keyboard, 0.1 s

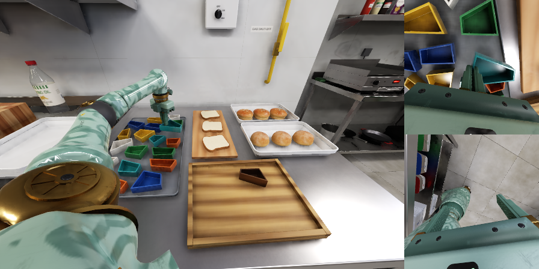R 397 214 -186, 0 100 0, 63 0 -77, 110. L -189 356 635, 0 100 1, 86 1 -52, 3. Base. Head 50 34. Camera 1302, 0 56 83, 100 0 0

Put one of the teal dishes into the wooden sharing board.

L> d15 r17 s17 q1 x3
